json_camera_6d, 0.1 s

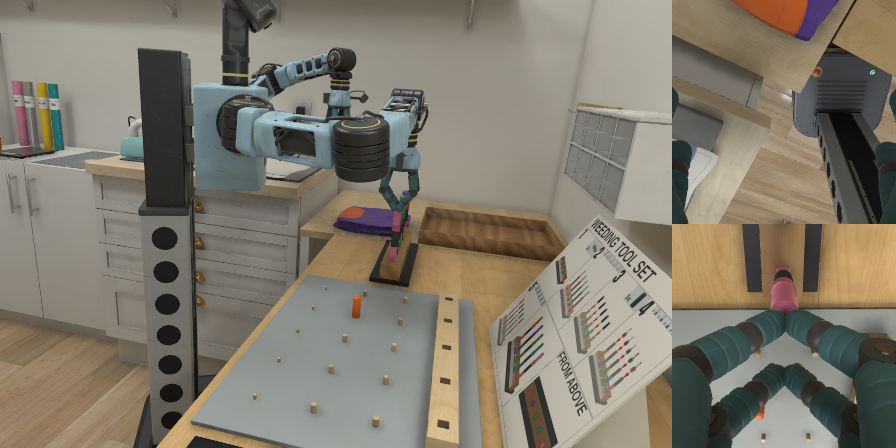R 142 -48 1091, -5 95 31, 97 12 -21, 0, tips 19 -6 130, 19 8 131, -19 6 132, -19 -6 132. L 3 -280 1479, -6 95 29, 21 30 -93, 112, tips 19 66 131, 19 -66 131, -19 -66 131, -19 66 131. Base. Camera 466, 6 -95 -29
{"right": {"position": [0.142, -0.048, 1.091], "rotation": [0.236, -0.294, 0.926, 0.970, 0.120, -0.209], "gripper": 0.000, "thumb": [0.019, -0.006, 0.130], "index": [0.019, 0.008, 0.131], "middle": [-0.019, 0.006, 0.132], "ring": [-0.019, -0.006, 0.132]}, "left": {"position": [0.003, -0.280, 1.479], "rotation": [0.976, 0.000, 0.216, 0.207, 0.300, -0.931], "gripper": 0.112, "thumb": [0.019, 0.066, 0.131], "index": [0.019, -0.066, 0.131], "middle": [-0.019, -0.066, 0.131], "ring": [-0.019, 0.066, 0.131]}, "base": [0.000, 0.000, 0.000]}

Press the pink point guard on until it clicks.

{"right": {"position": [0.143, -0.049, 1.090], "rotation": [0.235, -0.273, 0.933, 0.970, 0.129, -0.206], "gripper": 0.000, "thumb": [0.019, -0.001, 0.129], "index": [0.019, -0.003, 0.127], "middle": [-0.019, -0.004, 0.127], "ring": [-0.019, 0.005, 0.127]}, "left": {"position": [0.005, -0.280, 1.479], "rotation": [0.976, 0.002, 0.217, 0.206, 0.301, -0.931], "gripper": 0.112, "thumb": [0.019, 0.066, 0.131], "index": [0.019, -0.066, 0.131], "middle": [-0.019, -0.066, 0.131], "ring": [-0.019, 0.066, 0.131]}, "base": [0.000, 0.000, 0.000]}
